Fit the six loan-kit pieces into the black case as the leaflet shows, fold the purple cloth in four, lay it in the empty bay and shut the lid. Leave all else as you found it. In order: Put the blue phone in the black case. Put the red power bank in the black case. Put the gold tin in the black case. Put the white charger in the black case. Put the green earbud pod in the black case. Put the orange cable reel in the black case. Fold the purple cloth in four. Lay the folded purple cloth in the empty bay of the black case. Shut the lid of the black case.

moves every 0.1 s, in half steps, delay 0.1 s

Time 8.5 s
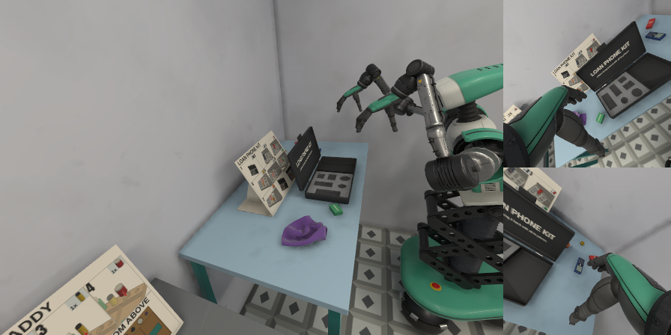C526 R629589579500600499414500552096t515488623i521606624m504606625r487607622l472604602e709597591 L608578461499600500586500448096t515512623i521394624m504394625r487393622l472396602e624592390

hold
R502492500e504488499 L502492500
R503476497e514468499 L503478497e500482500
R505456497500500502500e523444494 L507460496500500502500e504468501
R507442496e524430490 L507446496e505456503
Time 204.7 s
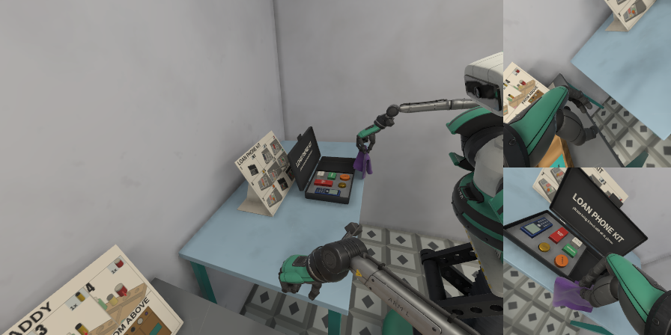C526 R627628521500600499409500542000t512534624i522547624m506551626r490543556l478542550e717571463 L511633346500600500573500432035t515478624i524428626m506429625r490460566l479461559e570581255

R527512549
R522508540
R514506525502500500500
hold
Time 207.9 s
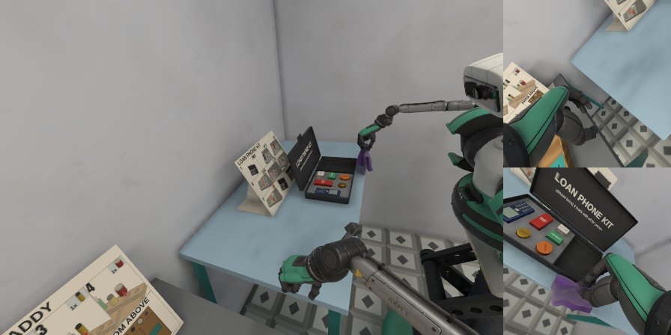C526 R634631533500600500411500546000t512534624i522547624m506551626r490543556l478542550e715574465 L511633346500600500573500432035t515478624i524428626m506429625r490460566l479461559e570581255

hold
hold
hold
R509504510500516500500
R517510520500532500500
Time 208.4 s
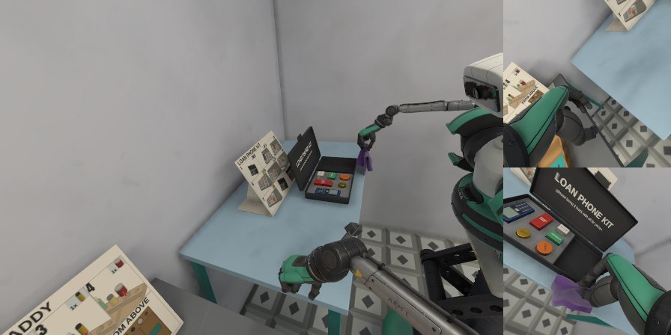C526 R634631533500600500411500546000t512534624i522547624m506551626r490543556l478542550e715574465 L511633346500600500573500432035t515478624i524428626m506429625r490460566l479461559e570581255

R521514528500546500500
R515516527502546500500
R493514514502522500500
R468512497500492500500
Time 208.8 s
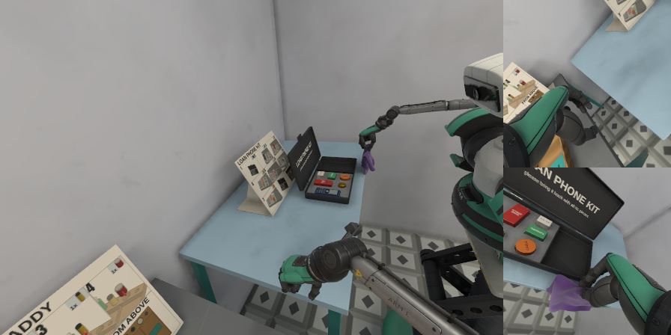C526 R637633538500600500427500569000t512534624i522547624m506551626r490543556l478542550e715571465 L511633346500600500573500432035t515478624i524428626m506429625r490460566l479461559e570581255

R454510489500476500500
R452510489500474500500
R448512498500476500500
R443512510500478500500
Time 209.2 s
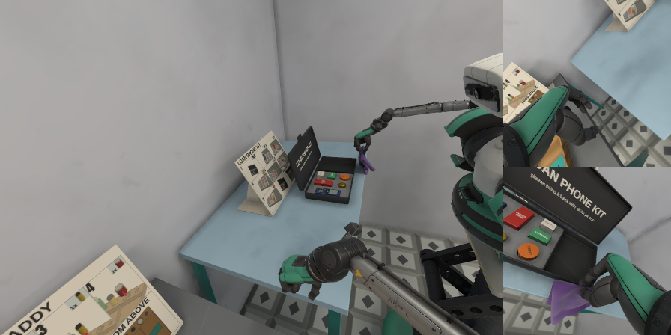C526 R629636537500600500421500561000t512534624i522547624m506551626r490543556l478542550e711573468 L511633346500600500573500432035t515478624i524428626m506429625r490460566l479461559e570581255

R438514524500482500500
R436514532500484502500
R435518537503488503500
R435522539503492505500
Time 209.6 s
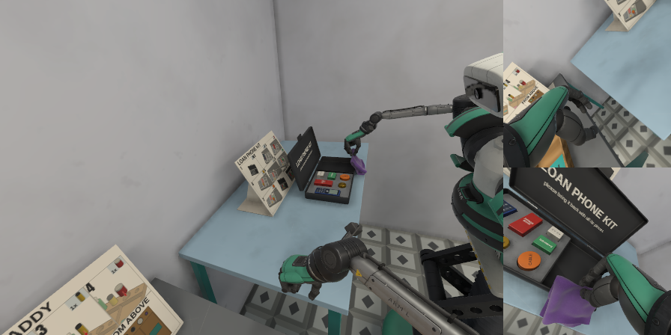C526 R617639540500600499413500549000t512534624i522547625m506551626r490543556l478542550e701577476 L511633346500600500573500432035t515478624i524428626m506429625r490460566l479461559e570581255

R437530536504498507500
R440536533506500509500
R448540529506500509500
R453542526506500509500
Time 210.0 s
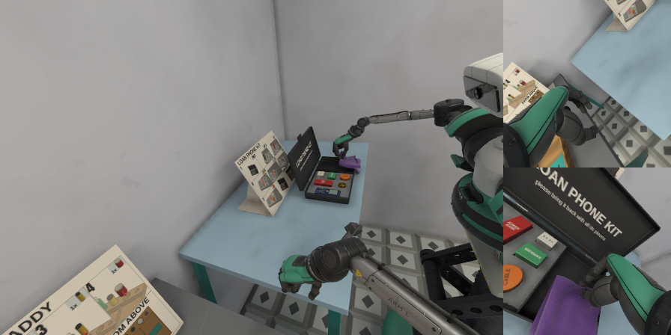C526 R604645548496600501411495546000t512534624i522547625m506551626r490543556l478542550e689582482 L511633346500600500573500432035t515478624i524428626m506429625r490460566l479461559e570581255

R460544522506502509500
R465544519506502507500
R471538515504500507500
R476532512503500505500
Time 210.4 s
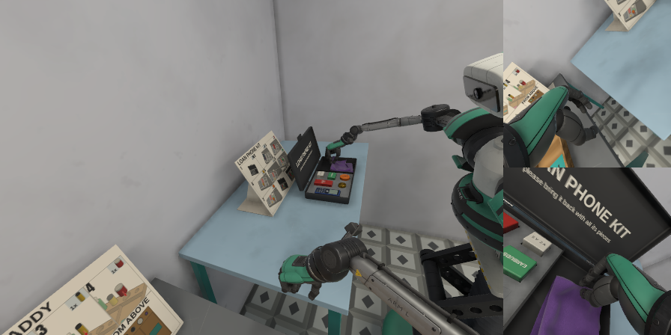C526 R595653553490599505412489546000t512534624i522547625m506551626r490543556l478542550e680586485 L511633346500600500573500432035t515478624i524428626m506429625r490460566l479461559e570581255

R487518507
hold
hold
hold
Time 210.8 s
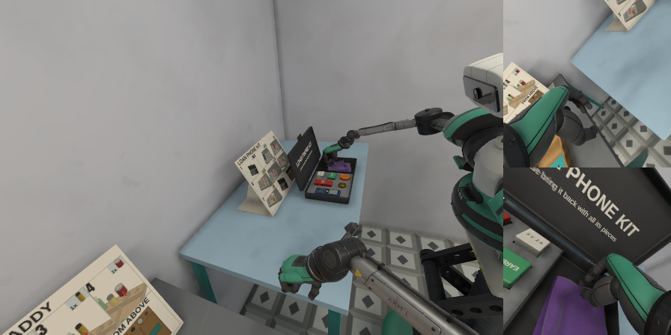C526 R592658555488599506412487546000t512534624i522547625m506551626r490543556l478542550e676589486 L511633346500600500573500432035t515478624i524428626m506429625r490460566l479461559e570581255

R500500500
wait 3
Rt504512497i500499499m500495497r500500501l500500501
Rt503503499i502511502m500505499r500498503
Rt503492500i502519502m500516500r500497508l501498505
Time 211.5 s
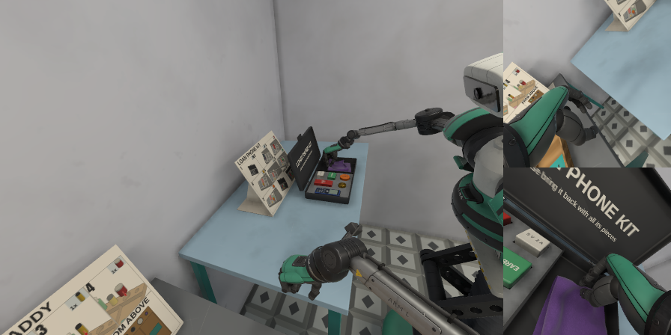C526 R592658555488599506412486546001t513534624i523548625m506552626r490543556l478542551e676589486 L511633346500600500573500432035t515478624i524428626m506429625r490460566l479461559e570581255

Rt502488500i501521501m500519499r500498505l501498508
Rt501488500i500517499m500515500l501498506
Rt500494500i500509498m500507500r500500502l500499504
Ri500503499m500502500
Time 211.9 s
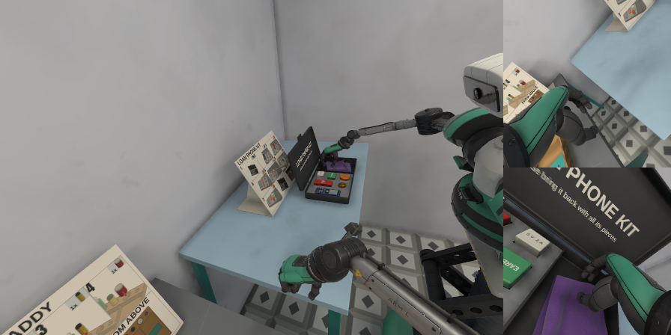C526 R592658555488599506412486546032t515523624i524570626m506571625r490541562l479539558e676589486 L511633346500600500573500432035t515478624i524428626m506429625r490460566l479461559e570581255

Rr500500502
R500490500r500500502
R500476500
R500450500
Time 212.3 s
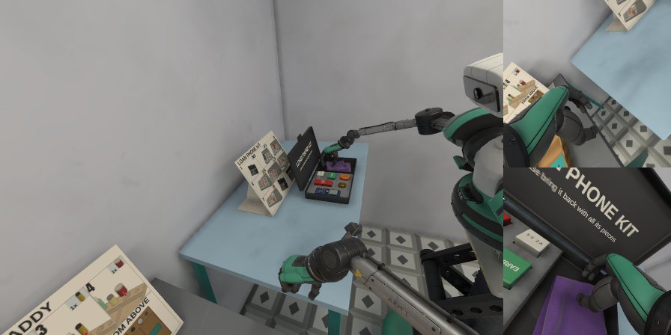C526 R591656555488599506412487546034t515522624i524571625m506572625r490540565l478539560e676589486 L511633346500600500573500432035t515478624i524428626m506429625r490460566l479461559e570581255

R498422499503504497500r500500501
R495398495505506495500
R491384488509506494500
R485378481508506492500
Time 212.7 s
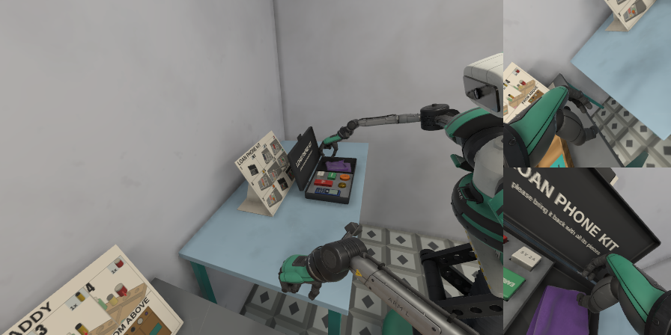C526 R591640554490599509413487548034t515522624i524571625m506572625r490540566l478539560e679585485 L511633346500600500573500432035t515478624i524428626m506429625r490460566l479461559e570581255

R479378472510506491500
R469382464510504489500e493476504
R461386460512504489500
R443396461513504486500
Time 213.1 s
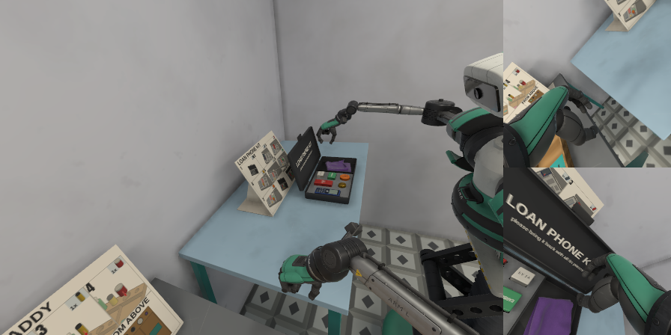C526 R587616548497599516414489550034t515522624i524571625m506572625r490540566l478539560e681580485 L511633346500600500573500432035t515478624i524428626m506429625r490460566l479461559e570581255

R421416462516506482500
R399432465519502479500
R385448469523494476500
R380466474525492475500
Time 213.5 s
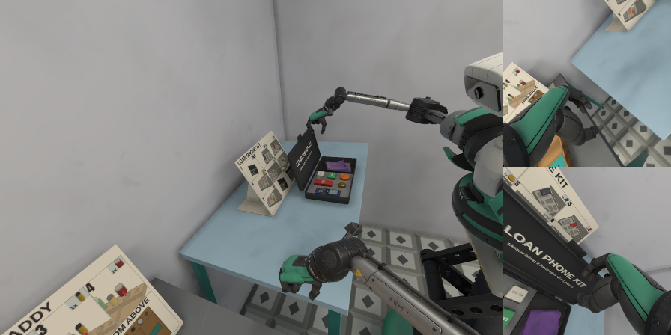C526 R571599541510596528414494551034t515522624i524571625m506572625r490540566l478539560e666576487 L511633346500600500573500432035t515478624i524428626m506429625r490460566l479461559e570581255

R380484480525492475500
R403504491520494481500e390482473
R438528501514496488500
R476540512509498494500
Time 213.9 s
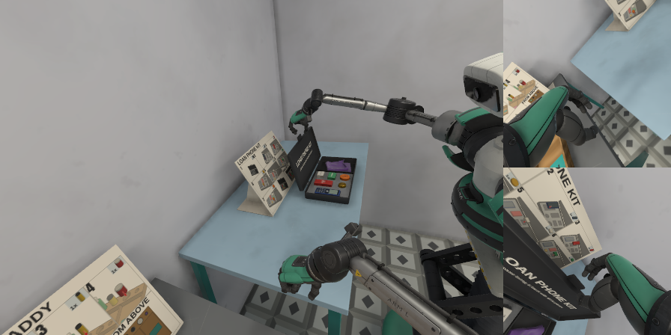C526 R549596538522588542412500547034t515522624i524571625m506572625r490540566l478539560e640572483 L511633346500600500573500432035t515478624i524428626m506429625r490460566l479461559e570581255

R498544517
R506530515
hold
hold
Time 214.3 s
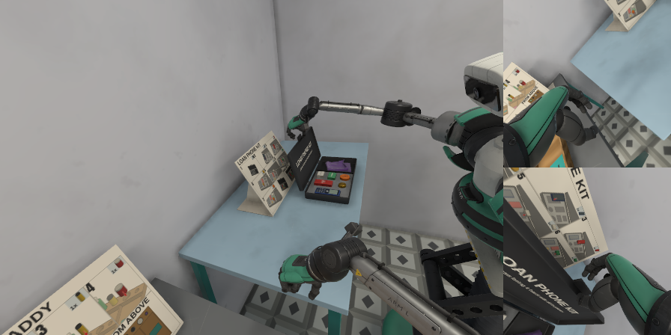C526 R548603541524586544411501546034t515522624i524571625m506572625r490540566l478539560e637574482 L511633346500600500573500432035t515478624i524428626m506429625r490460566l479461559e570581255

R500500498
hold
hold
Rt500502500i500498500m500498500
Rt500508500i500492500m500492500
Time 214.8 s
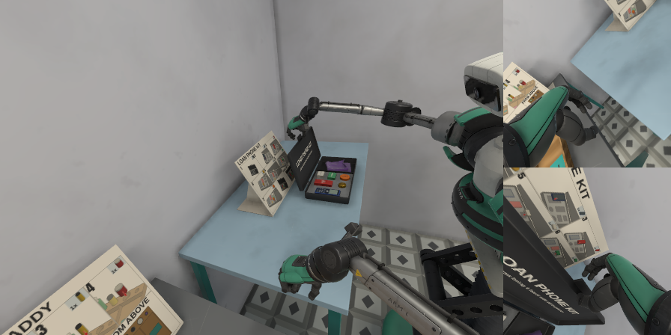C526 R548604541523586544411500546034t515522624i524571625m506572625r490540566l478539560e637574482 L511633346500600500573500432035t515478624i524428626m506429625r490460566l479461559e570581255

Rt500503500i500497500m500497500
Rt501506499i500498499m500498499r500500499l501501499
Rt501510498i499496499m500496499r500500497l501501497
Rt501512498i499495499m500495499
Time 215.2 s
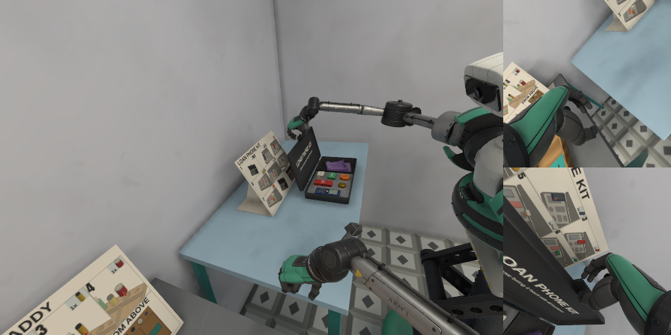C526 R548603541523586544411500546024t515528624i524566625m506567624r490540565l479539559e637574482 L511633346500600500573500432035t515478624i524428626m506429625r490460566l479461559e570581255

Rm500496499r500500497l501500497
Rr500500497l501500498
Rt501507498i500499500l500500498
Rr500500497l500500498
Rl500500498
